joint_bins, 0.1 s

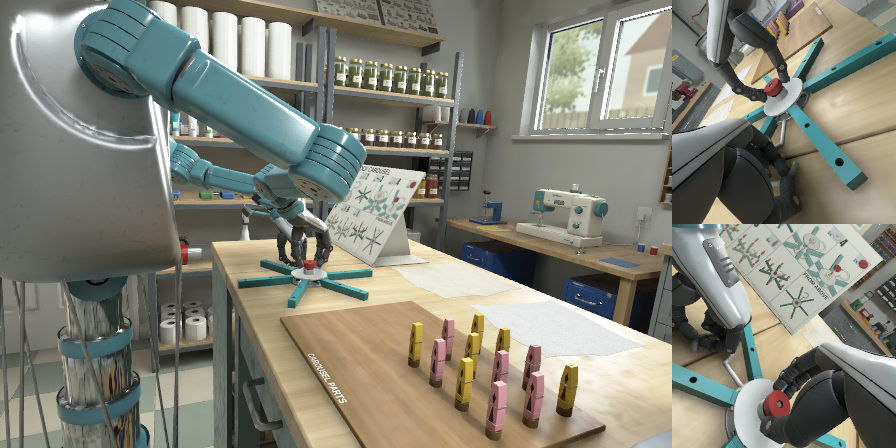R joints 61 34 -92 114 21 -82 90, 430 -111 50, 0 -1 -100, 100 -7 0, 32, tips 16 24 125, 24 70 126, 7 70 125. L joints 52 20 -72 74 73 -49 -34, 462 18 -4, -1 0 -100, -23 97 0, 0, tips 18 -35 106, 20 -53 107, 7 -44 67. Torso joints 434. Base. Camera -95 -855 316, 62 76 -19, 78 -62 5

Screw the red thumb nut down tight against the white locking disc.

139 137 118 125 143 166 89 105 128 128 128 128 128 128 128 128 128 128 128 128 128 128 128 128 0 128 128 128 128 128 128 128 128 128 128 128 128 128
